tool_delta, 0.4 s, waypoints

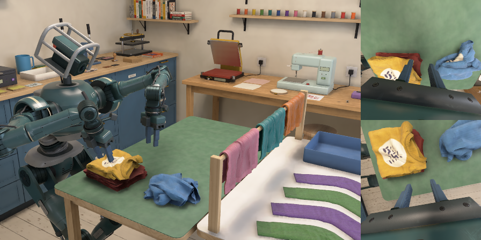R -279 589 1259, 17 95 26, 83 0 -55, 47. L -117 605 1440, -5 100 -7, 66 -2 -75, 40. Base. Camera 1534, 0 33 94, 100 0 0

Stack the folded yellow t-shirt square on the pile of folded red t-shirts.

R500500500 L470522534528498526500
